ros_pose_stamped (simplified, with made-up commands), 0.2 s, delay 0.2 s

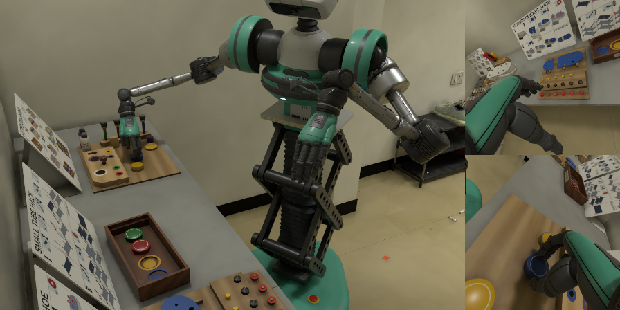R 265 -589 44, 1 -1 -100, 62 79 0, 43, tips 15 19 125, 24 76 126, 6 77 125, -10 40 66, -22 39 60. L 456 230 313, 0 0 -100, -100 0 0, 96, tips 15 12 123, 21 -106 124, 4 -106 125, -13 -107 122, -28 -104 102. Base. Camera 1344 621 844, -73 -50 -46, -57 82 -1
right_pose: {position: {x: 0.2647, y: -0.5890, z: 0.0438}, orientation: {x: 0.327, y: 0.945, z: -0.003, w: 0.004}}
right_gripper: {position: 0.0427}
right_thumb: {thumb_x: 0.0149, thumb_y: 0.0186, thumb_z: 0.1250}
right_index: {index_x: 0.0237, index_y: 0.0756, index_z: 0.1255}
right_middle: {middle_x: 0.0064, middle_y: 0.0768, middle_z: 0.1252}
right_ring: {ring_x: -0.0099, ring_y: 0.0402, ring_z: 0.0662}
right_little: {little_x: -0.0215, little_y: 0.0389, little_z: 0.0598}
left_pose: {position: {x: 0.4556, y: 0.2304, z: 0.3133}, orientation: {x: 0.707, y: -0.707, z: 0.000, w: 0.001}}
left_gripper: {position: 0.0960}
left_thumb: {thumb_x: 0.0151, thumb_y: 0.0120, thumb_z: 0.1231}
left_index: {index_x: 0.0211, index_y: -0.1057, index_z: 0.1242}
left_middle: {middle_x: 0.0040, middle_y: -0.1062, middle_z: 0.1253}
left_ring: {ring_x: -0.0125, ring_y: -0.1069, ring_z: 0.1215}
left_little: {little_x: -0.0281, little_y: -0.1044, little_z: 0.1022}
base: {forward: 0.0000, left: 0.0000, turn_left: 0.000}

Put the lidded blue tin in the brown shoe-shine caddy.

right_pose: {position: {x: 0.2654, y: -0.5887, z: 0.0404}, orientation: {x: 0.327, y: 0.945, z: -0.004, w: 0.003}}
right_gripper: {position: 0.0669}
right_thumb: {thumb_x: 0.0149, thumb_y: 0.0068, thumb_z: 0.1240}
right_index: {index_x: 0.0240, index_y: 0.0873, index_z: 0.1253}
right_middle: {middle_x: 0.0060, middle_y: 0.0875, middle_z: 0.1250}
right_ring: {ring_x: -0.0108, ring_y: 0.0403, ring_z: 0.0661}
right_little: {little_x: -0.0219, little_y: 0.0389, little_z: 0.0595}
left_pose: {position: {x: 0.4562, y: 0.2293, z: 0.3139}, orientation: {x: 0.707, y: -0.707, z: 0.000, w: 0.000}}
base: {forward: 0.0001, left: -0.0001, turn_left: 0.000}
